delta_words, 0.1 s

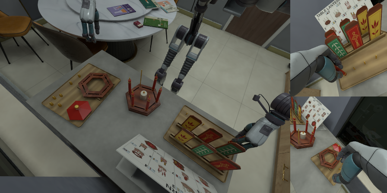R -237 452 665, 0 100 0, -18 0 -98, 56, tips 21 20 153, 33 96 154, 9 96 154. L 531 628 161, 0 100 0, 57 0 82, 6, tips 22 -42 153, 34 -69 155, 9 -68 154. Base. Camera 704, 8 85 53, 100 -9 0

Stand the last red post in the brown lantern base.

R right 0 close 1t500500500m500500500 L up 27 close 6t501495499i499504499m500502499 B500500500
